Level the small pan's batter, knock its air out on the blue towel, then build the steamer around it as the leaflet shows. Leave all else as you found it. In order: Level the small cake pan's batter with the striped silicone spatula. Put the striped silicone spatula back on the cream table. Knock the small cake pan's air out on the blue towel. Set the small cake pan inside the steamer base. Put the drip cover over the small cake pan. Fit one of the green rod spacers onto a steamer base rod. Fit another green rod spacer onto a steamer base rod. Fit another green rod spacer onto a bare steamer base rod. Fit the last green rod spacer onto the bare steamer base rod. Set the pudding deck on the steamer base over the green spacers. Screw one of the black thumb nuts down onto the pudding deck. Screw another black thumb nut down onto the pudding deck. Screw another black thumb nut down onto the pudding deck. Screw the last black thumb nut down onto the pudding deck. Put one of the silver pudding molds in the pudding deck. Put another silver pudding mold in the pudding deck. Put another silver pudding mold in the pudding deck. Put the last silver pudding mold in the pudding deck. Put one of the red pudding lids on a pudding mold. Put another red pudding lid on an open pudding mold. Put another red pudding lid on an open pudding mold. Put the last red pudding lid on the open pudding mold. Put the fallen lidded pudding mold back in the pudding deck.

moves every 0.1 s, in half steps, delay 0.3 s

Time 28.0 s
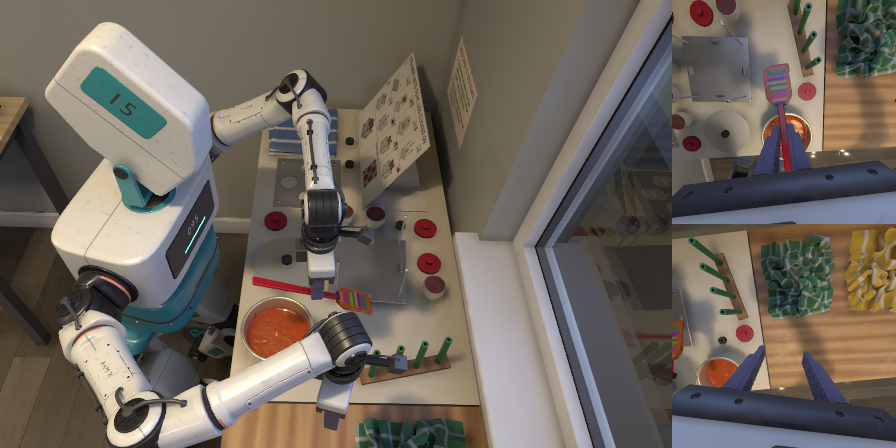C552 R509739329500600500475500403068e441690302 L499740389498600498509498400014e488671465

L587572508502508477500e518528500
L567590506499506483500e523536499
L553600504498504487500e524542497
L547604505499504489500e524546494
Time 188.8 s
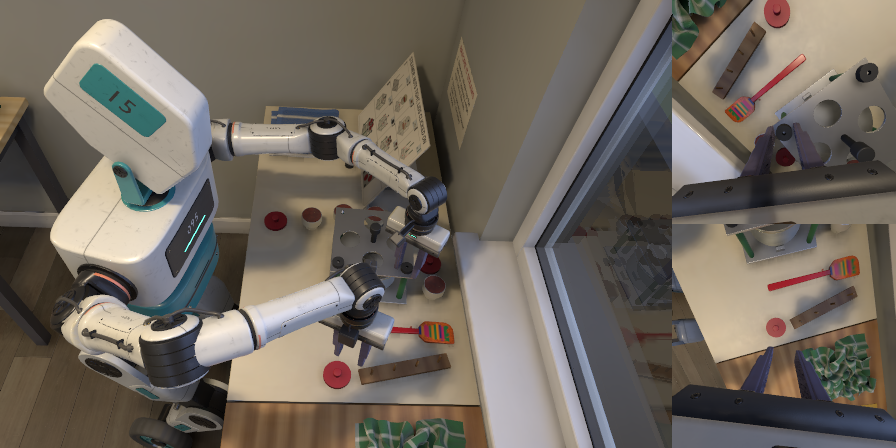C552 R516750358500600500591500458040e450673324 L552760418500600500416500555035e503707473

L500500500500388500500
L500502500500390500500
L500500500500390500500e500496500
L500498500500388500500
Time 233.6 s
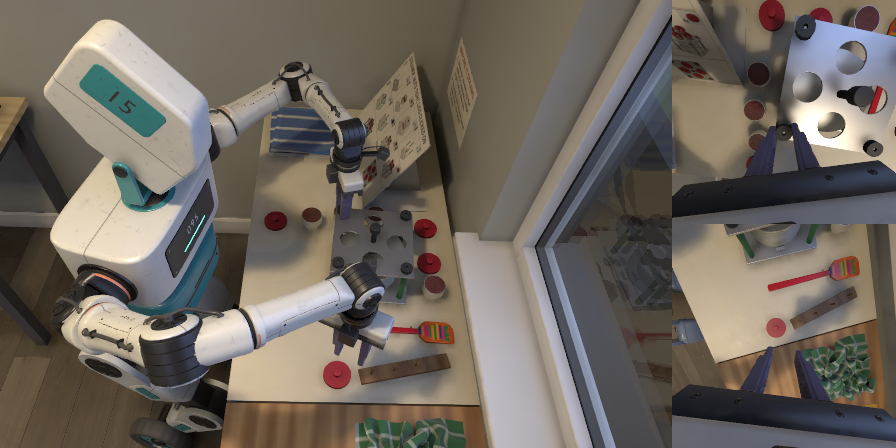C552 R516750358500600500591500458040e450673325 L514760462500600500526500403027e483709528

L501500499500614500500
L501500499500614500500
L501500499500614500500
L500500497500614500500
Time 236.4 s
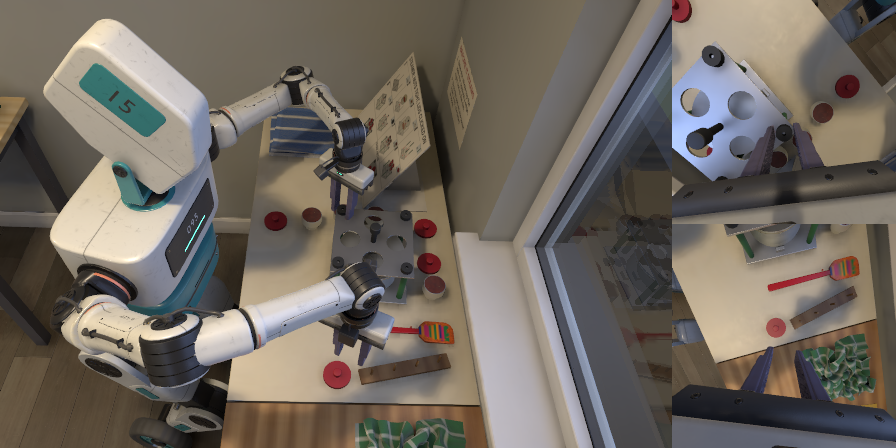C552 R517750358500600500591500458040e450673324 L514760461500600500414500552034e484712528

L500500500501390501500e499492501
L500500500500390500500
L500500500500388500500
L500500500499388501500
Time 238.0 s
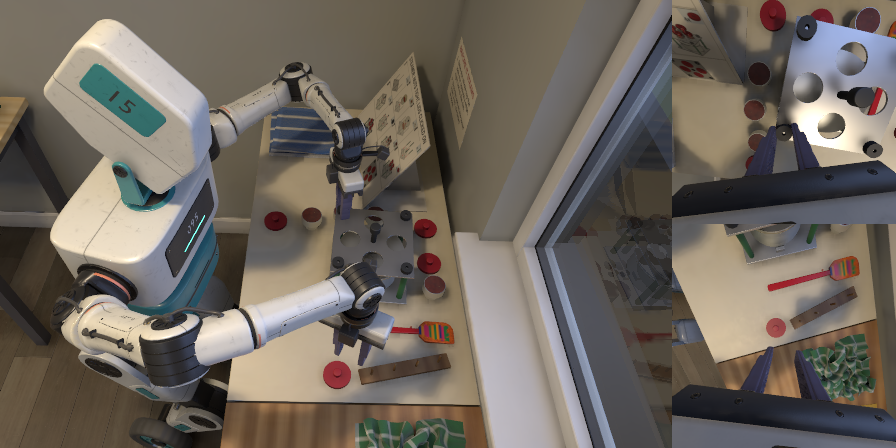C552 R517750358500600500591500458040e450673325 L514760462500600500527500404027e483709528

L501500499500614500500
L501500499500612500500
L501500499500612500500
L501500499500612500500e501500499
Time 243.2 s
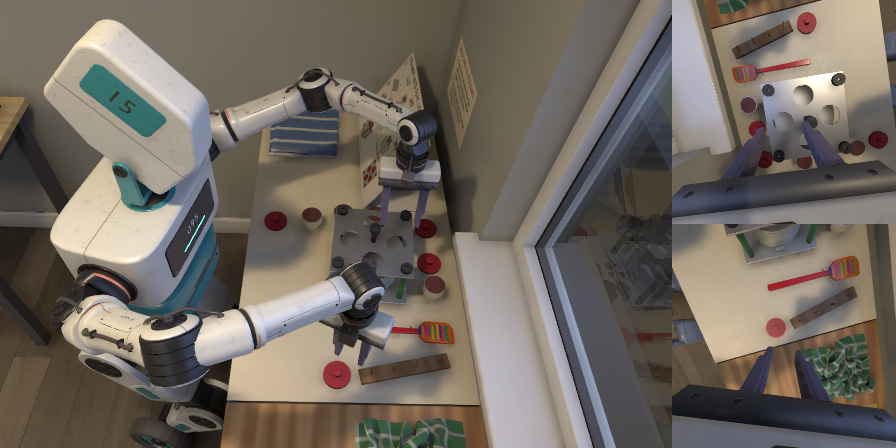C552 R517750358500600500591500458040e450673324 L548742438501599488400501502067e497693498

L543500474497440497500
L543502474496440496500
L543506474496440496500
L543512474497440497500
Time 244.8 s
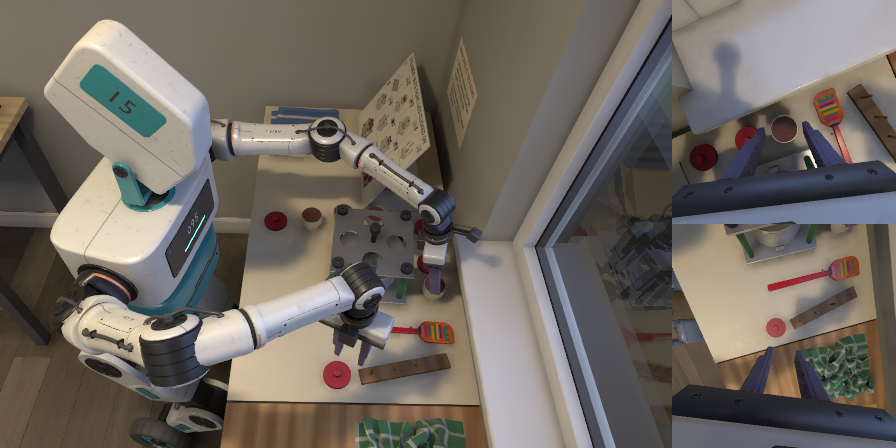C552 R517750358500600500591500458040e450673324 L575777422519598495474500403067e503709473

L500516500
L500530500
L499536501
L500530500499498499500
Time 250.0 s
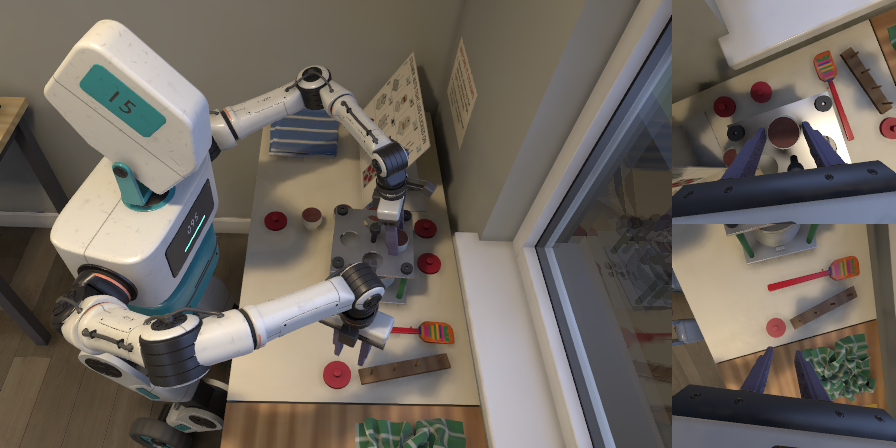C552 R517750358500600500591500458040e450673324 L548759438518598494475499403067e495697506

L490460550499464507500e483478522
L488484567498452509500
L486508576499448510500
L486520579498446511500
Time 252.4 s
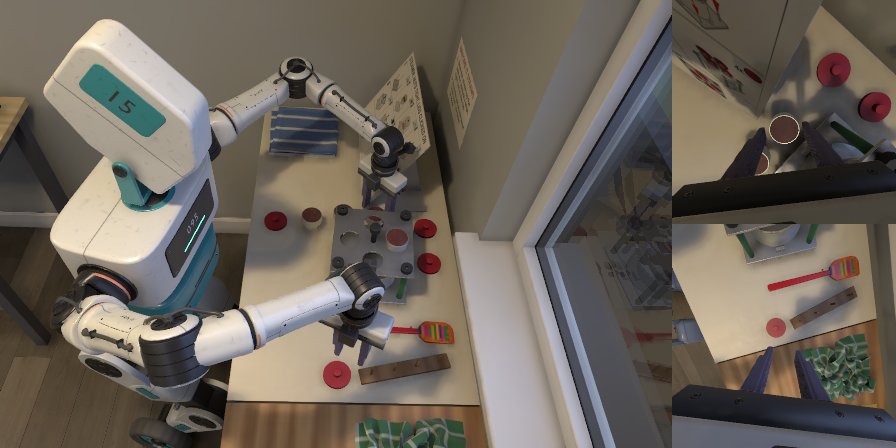C552 R516750358500600500591500458040e450673324 L539782480500600500571500429067e483707528

hold
L500500500500500500460
L500500500500500500460
L500500500500500500460
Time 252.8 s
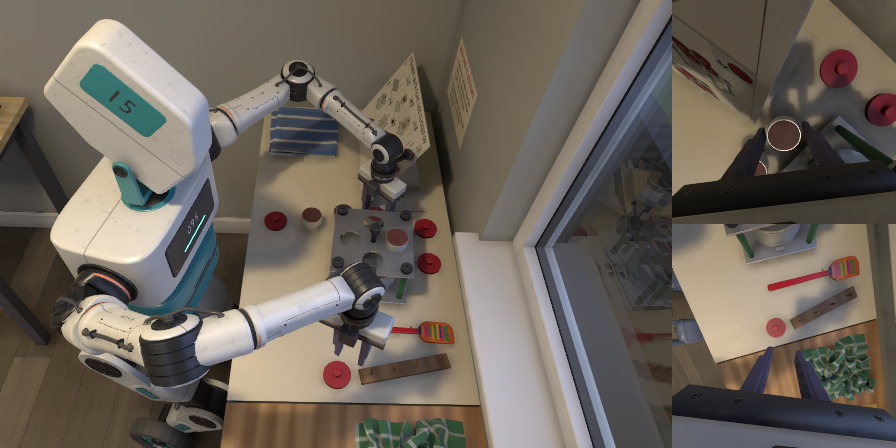C552 R517750358500600500591500458040e450673324 L540788480500600500571500429067e483708528

hold
hold
L500500500500500500490
L500500500500500500490
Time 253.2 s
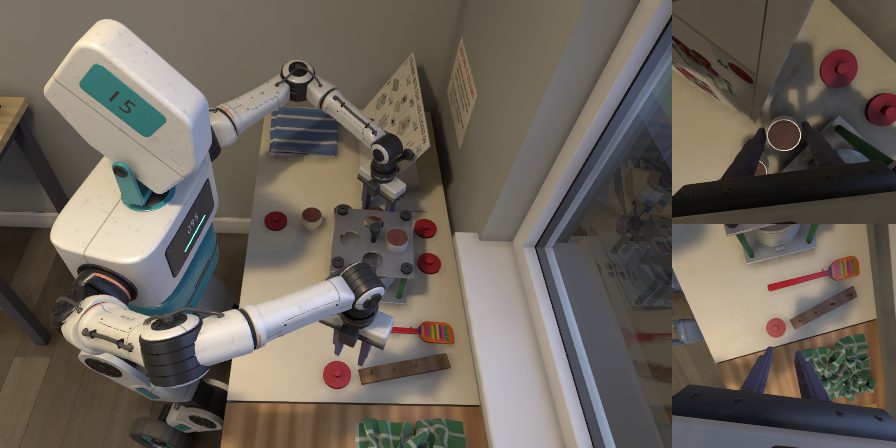C552 R517750358500600500591500458040e450673324 L540788480500600500571500429067e483708528

L500500500500500500490
hold
hold
hold
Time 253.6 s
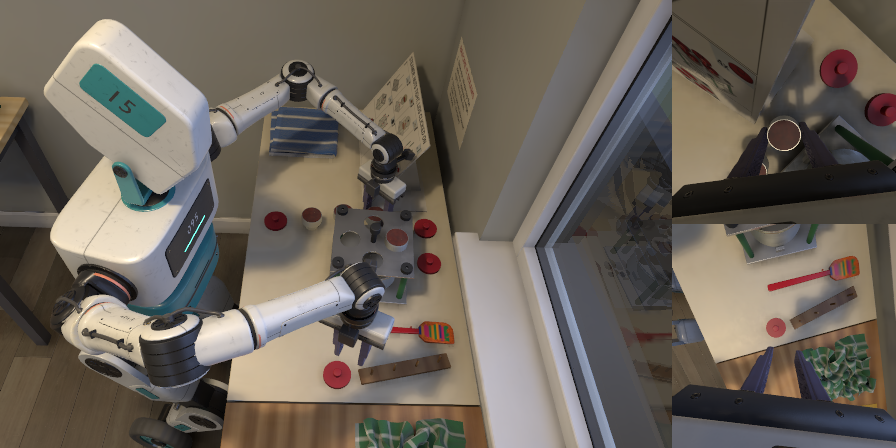C552 R517750358500600500591500458040e450673324 L540788480500600500571500429057e483708528

hold
L500474500
L500446500
L501416499e494470500
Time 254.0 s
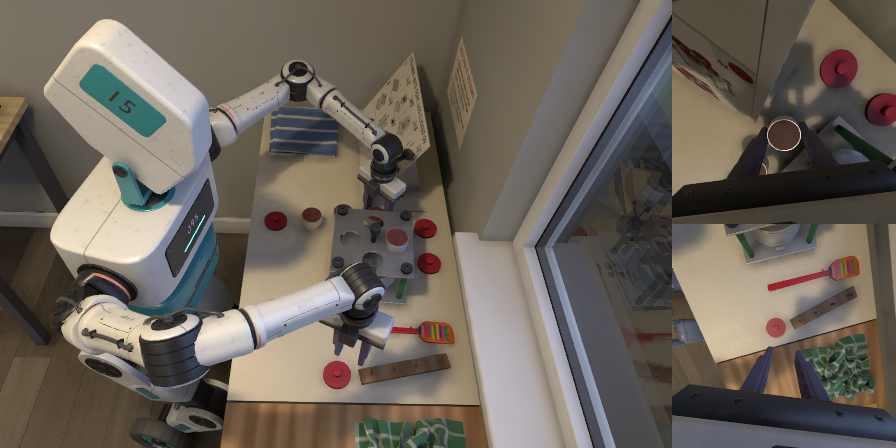C552 R517750358500600500591500458040e450673324 L540788480500600500571500429056e483708528

L500396497e496460496
L496386486500504500500
L494390471500508500500
L488408441501516501500
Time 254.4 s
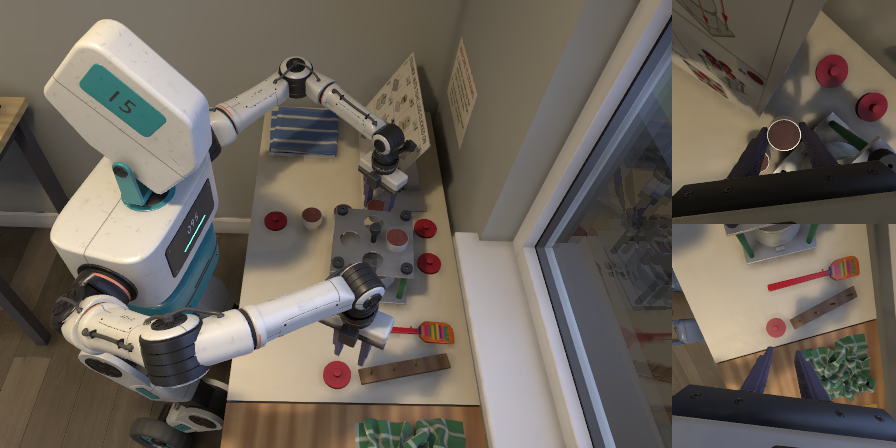C552 R517750358500600500591500458040e450673324 L540778480500600500571500429056e482705528

L483430417501524501500
L481454405500528500500e528468448
L481476408499526501500e526474448
L487504437499518501500
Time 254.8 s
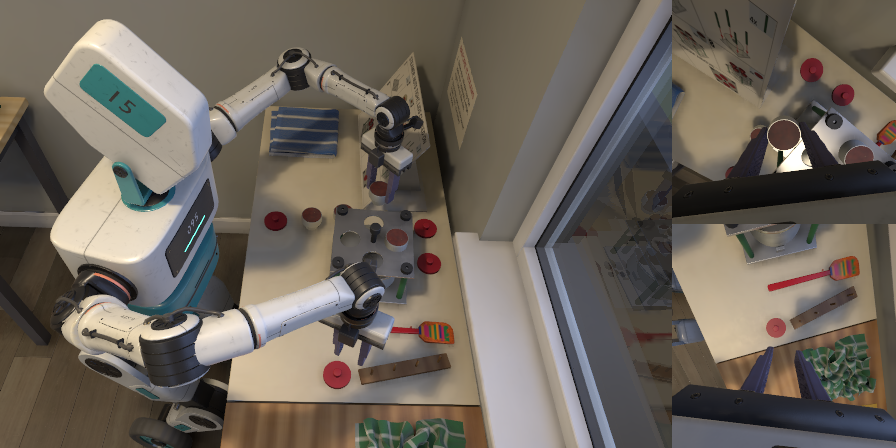C552 R517750358500600500591500458040e450673325 L538755473500600500566500425056e484697524

L496526469499510499500
L498524490
hold
hold
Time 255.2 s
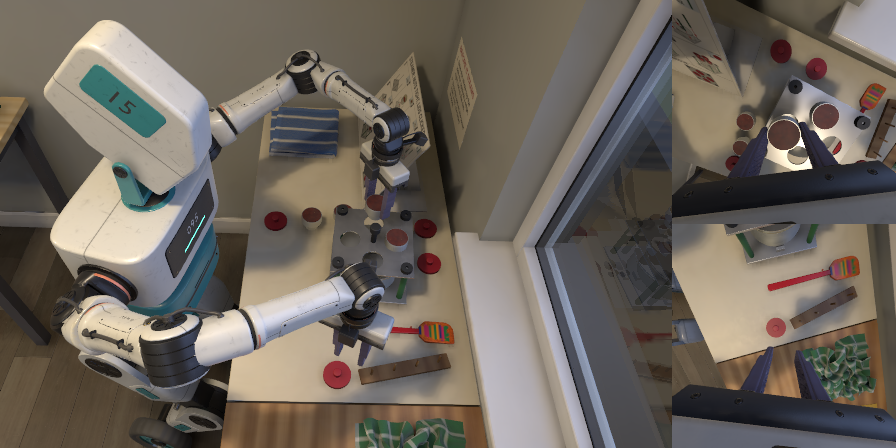C552 R516750358500600500591500458040e450673325 L535748456500600501552501415056e489692514

hold
L501510501503500497500
L503522500504500493500
L500526500
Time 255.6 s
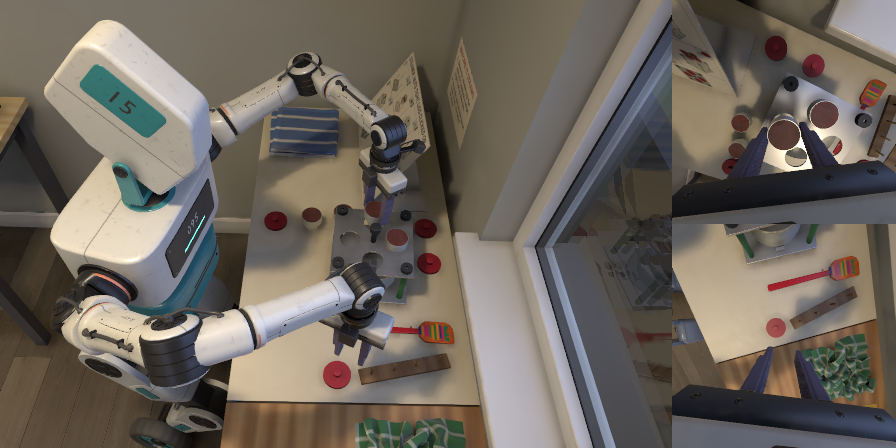C552 R517750358500600500591500458040e450673325 L535752454500600500550500413056e490693514

L500522500501500499500
L500522500
L500522500500500500510
hold
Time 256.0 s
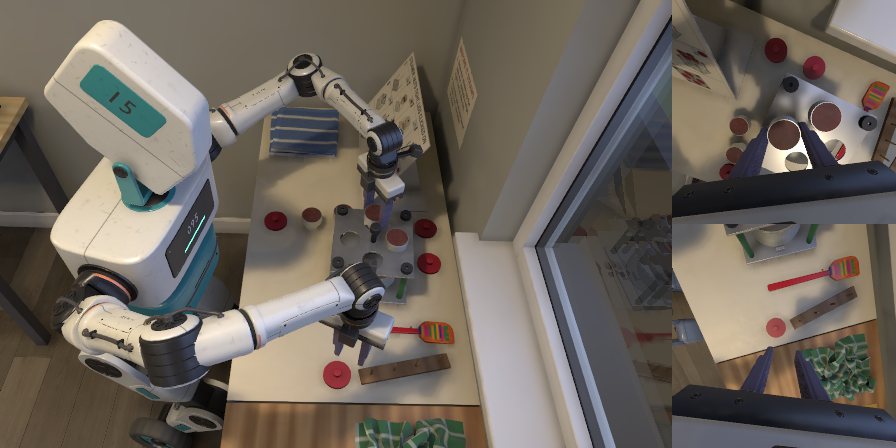C552 R517750358500600500591500458040e450673324 L535755454503600502550500413056e490694514

hold
L500500500
hold
hold
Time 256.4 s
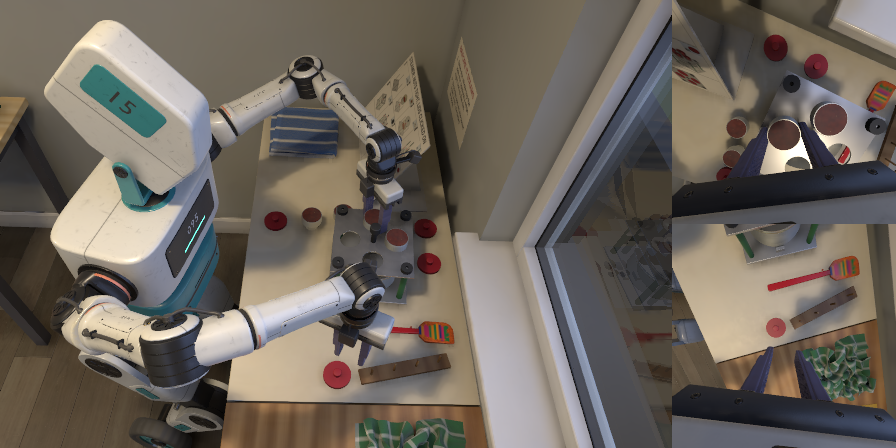C552 R517750358500600500591500458040e450673324 L535760454504600502550500413057e490696515

L500476500
L496452507500498500500
L475454537500490500500e475484531
L454476572499480501500e455498565
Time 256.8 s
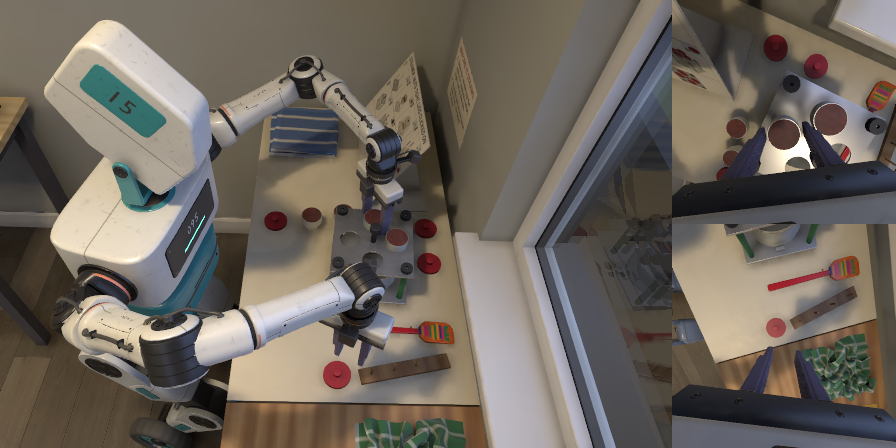C552 R517750358500600500591500458040e450673324 L535760454504600502550500413066e490696515

L441496592497474503500e441518584
L440514594497474506500e435534584
L446546581497478506500e439542571
L457576563499482504500
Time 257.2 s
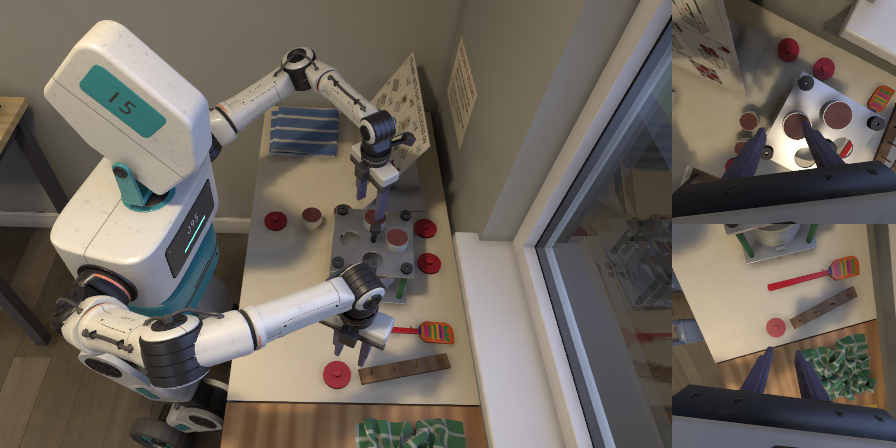C552 R517750358500600500591500458040e450673324 L530752462503600502556500417066e485694522

L474598538500490503500
L490602518501496501500
L499584504
L500558500
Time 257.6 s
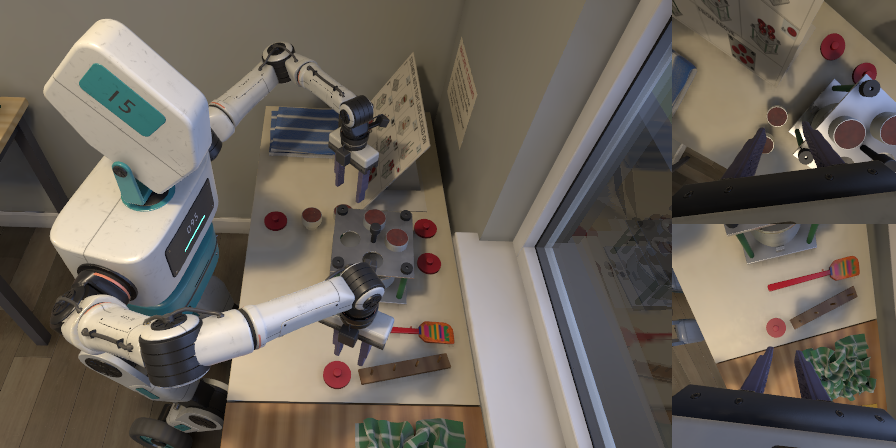C552 R516750358500600500591500458040e450673324 L519758478501600500568499427066e471702538

L500528500
hold
L500500500
hold
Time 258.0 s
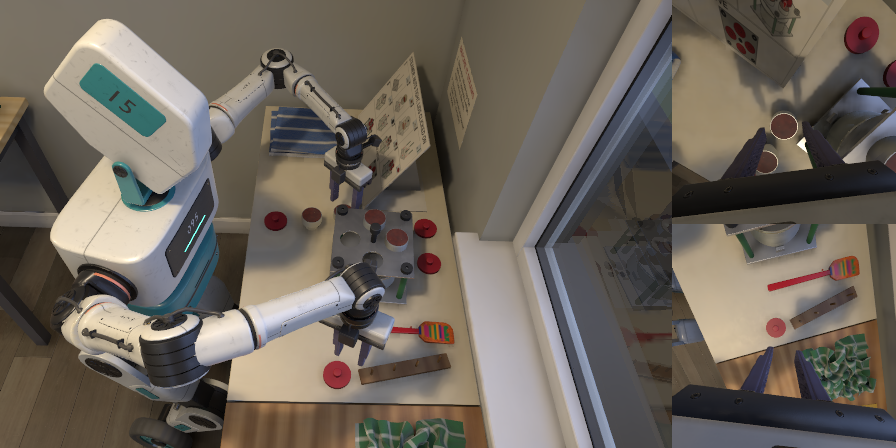C552 R517750358500600500591500458040e450673324 L517779481500600500571500429066e470708539

L500502500
L500516500
L500530500
L500536500
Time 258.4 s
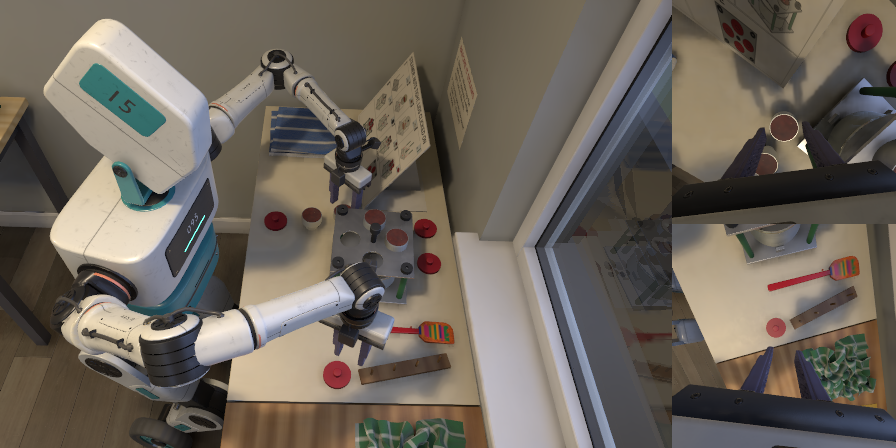C552 R517750358500600500591500458040e450673324 L517780481500600500571500429066e470708539

L500532500
L500520500
hold
hold
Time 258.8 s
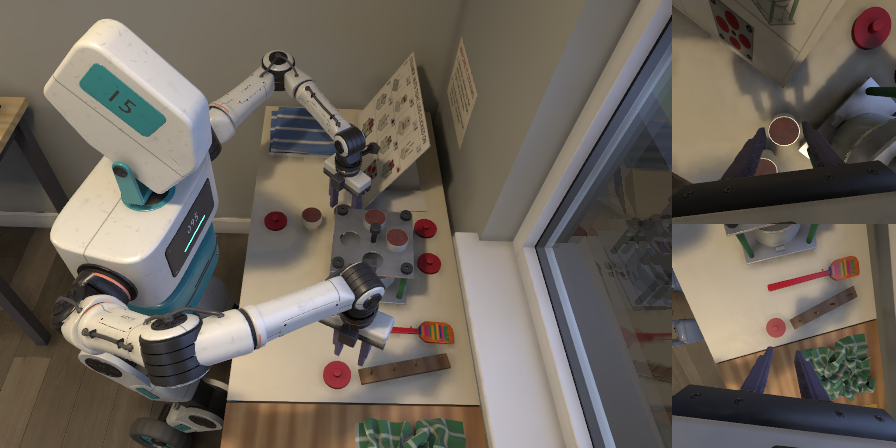C552 R517750358500600500591500458040e450673324 L517784481500600500571500429066e470710539

L500500500500500500460
L500500500500500500460
L500500500500500500460
hold
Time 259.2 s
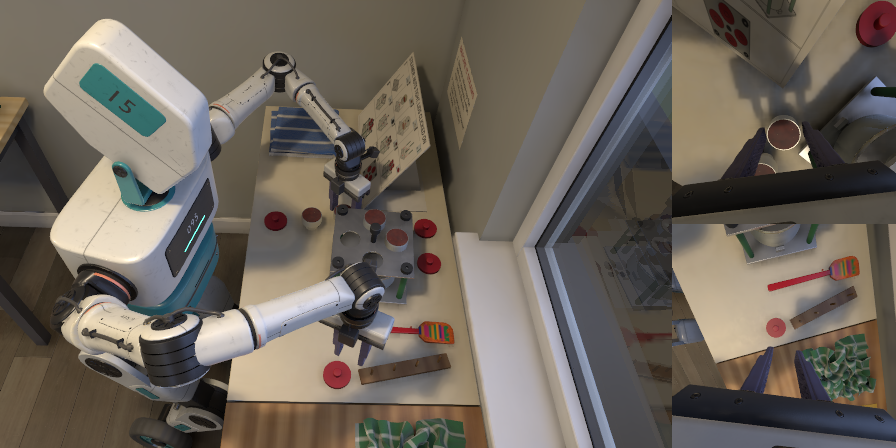C552 R517750358500600500591500458040e450673324 L517788481500600500571500429066e470710539

L499500501500500500490
L499500501500500500490
L500500500500500500490
hold
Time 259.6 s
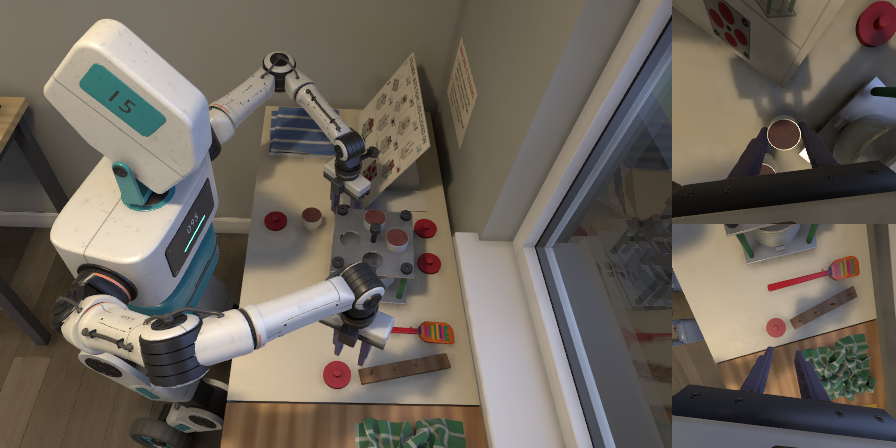C552 R517750358500600500591500458040e450673324 L517788481500600500571500429056e470710539

hold
hold
hold
hold
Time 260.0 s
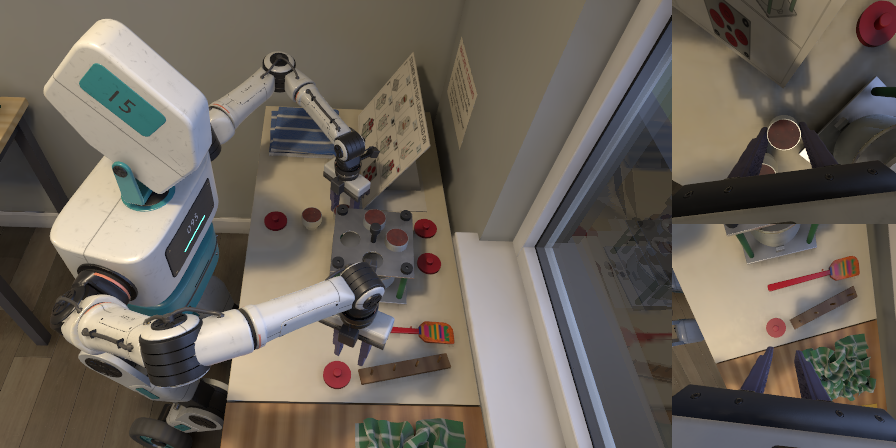C552 R517750358500600500591500458040e450673324 L517788481500600500571500429056e470710539

L500470500e496488502
L500438500e493478502
L500404500
L500382497
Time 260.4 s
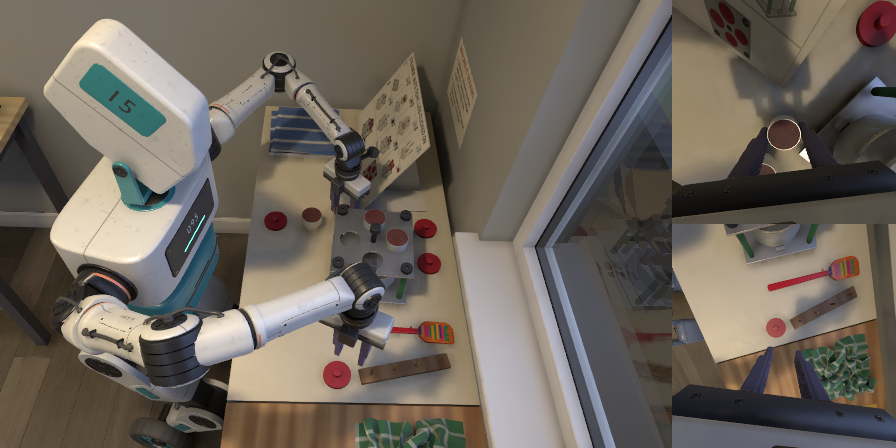C552 R517750358500600500591500458040e450673324 L517788481500600500571500429056e470710539

L504372490
L507376477500502500500
L513390450500508500500
L520408421501512501500
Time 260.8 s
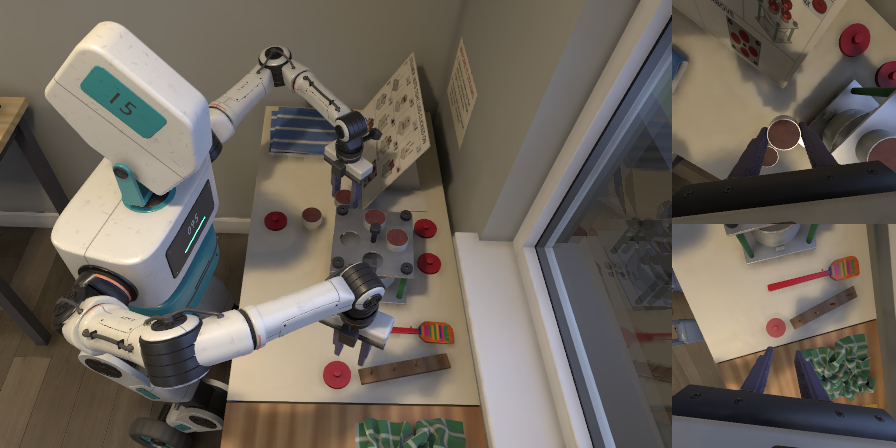C552 R517750358500600500591500458040e450673325 L517769481500600500571500429056e469705539

L527432398501514501500e561438417
L531450385500514500500e559444408
L532460381499514499500e553454399
L533466379499516499500e547464394
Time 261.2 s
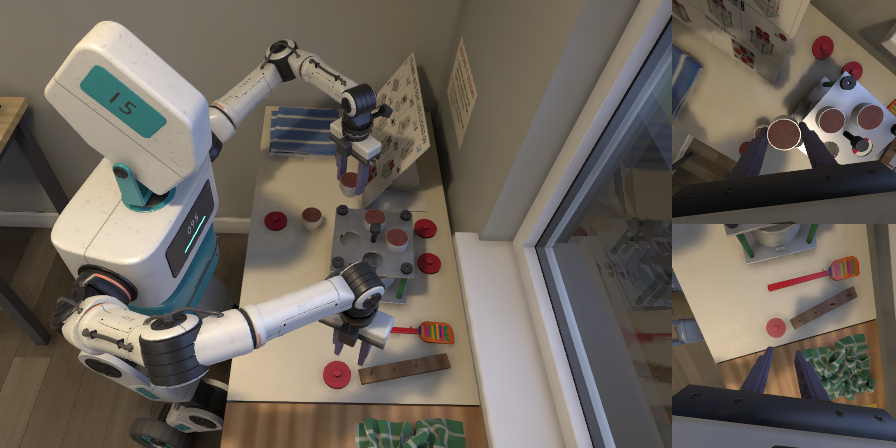C552 R516750358500600500591500458040e450673325 L520745471500600500567500426056e477695530

L533476379499516499500e541474389
L531494382499516499500e534486393
L525542409499512499500e527512425
L517582442499508499500e523532462
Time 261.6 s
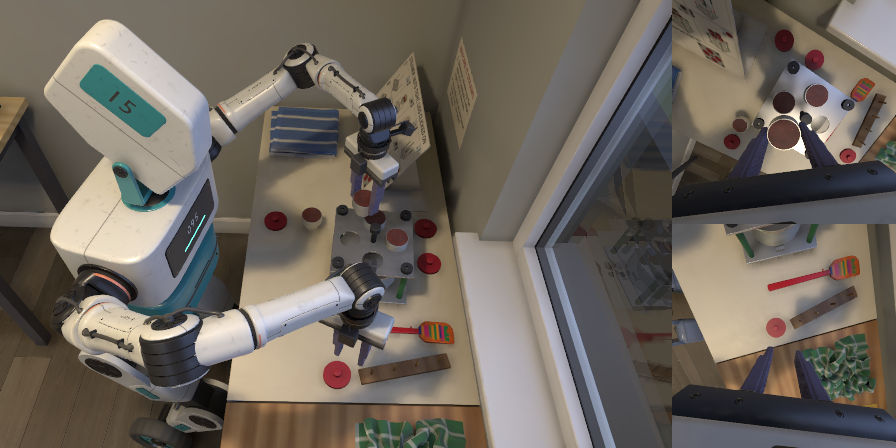C552 R517750358500600500591500458040e450673325 L527735446499600501558501419056e489684508

L509588475499504499500e517536493
L503568494e509528508
L501536501
L501512501
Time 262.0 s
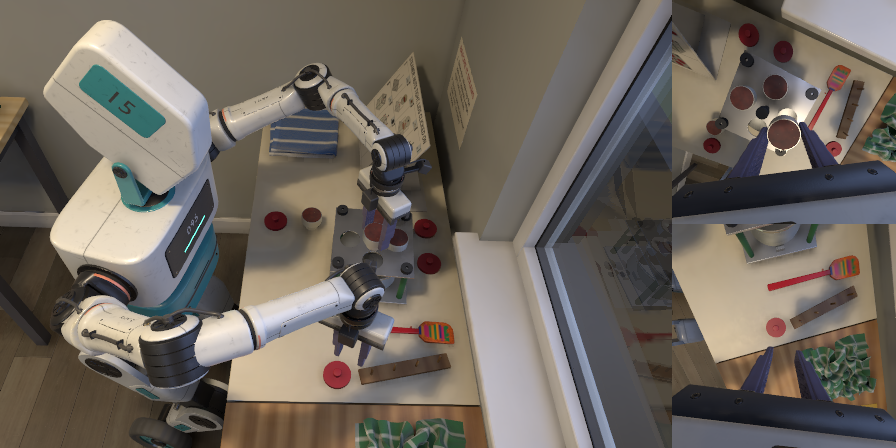C552 R516750358500600500591500458040e450673324 L532743426499600501551501414056e496686490

hold
hold
L499510501501500496500
L501522501504500493500
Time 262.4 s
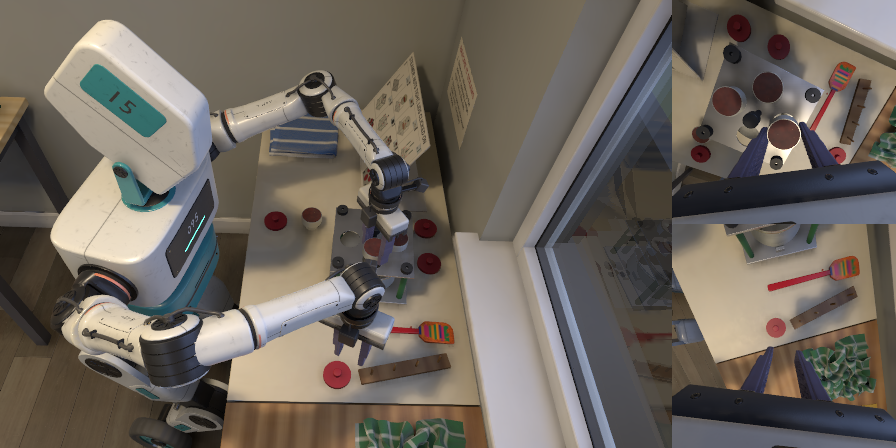C552 R517750358500600500591500458040e450673324 L533752425500600500550500414056e498690491

L501526501
L500524500501500499500
L500522500501500499500
L500520500501500499511
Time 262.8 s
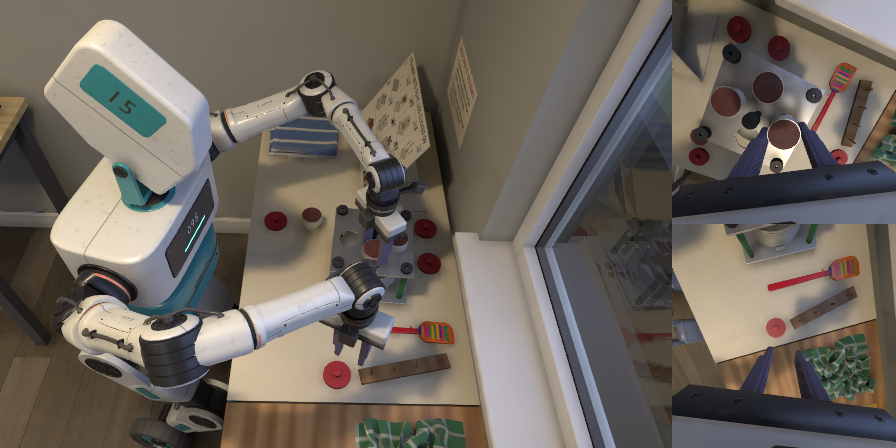C552 R517750358500600500591500458040e450673324 L533754425503600501550500414056e498690491

L500512500500500500500
hold
hold
hold
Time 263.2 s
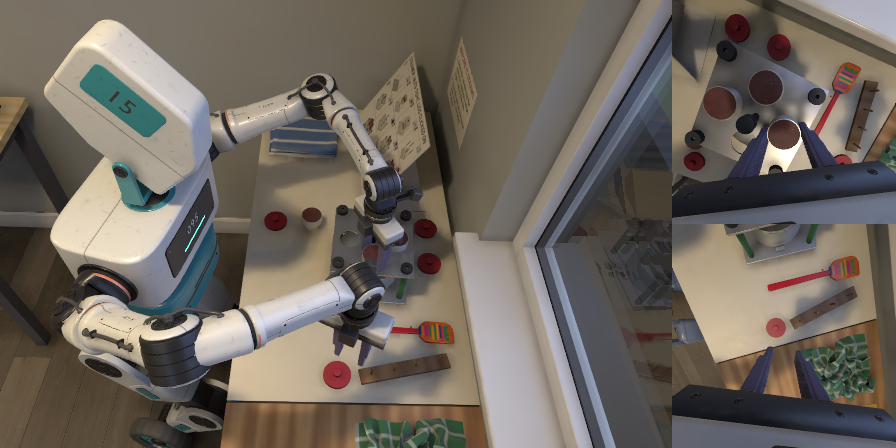C552 R517750358500600500591500458040e450673324 L533759425504600503550500414056e498692491

hold
L499474501
L495450506500502500500
L475450534500516500500e482476538
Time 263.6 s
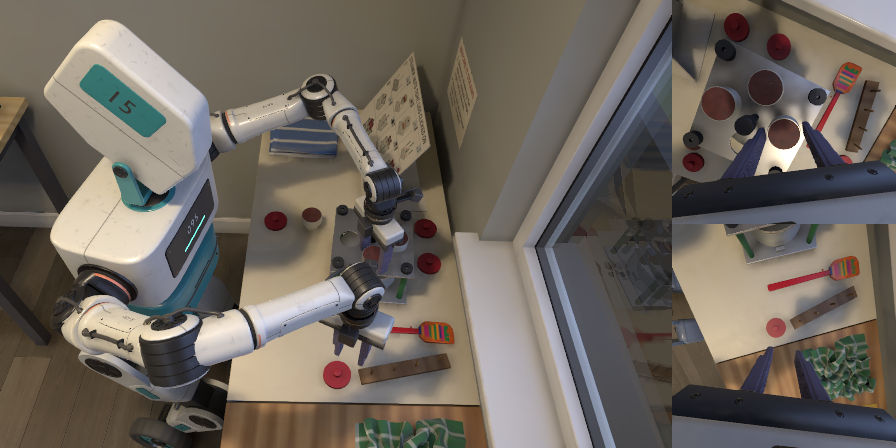C552 R517750358500600500591500458040e450673324 L533760425504600502550500414067e498692491

L451464569500530503500e471484577
L438476590500536503500
L431484594500540503500
L430488596500542503500
